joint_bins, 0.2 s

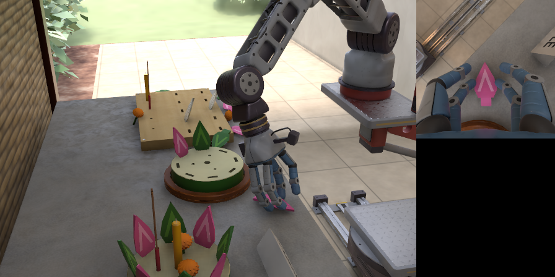R joints -40 55 73 30 58 -23, 749 518 854, -29 30 -91, 70 71 1, 50, tips 18 -33 147, 18 33 147, -18 26 151, -18 -28 151. Torso joints 392. Base. Camera 1038 1297 1379, -15 -89 -43, -98 18 -2

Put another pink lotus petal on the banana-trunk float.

128 129 128 128 127 128 101 128 128 128 128 128 128 128 128 128 128 128 128 128 128 128 128
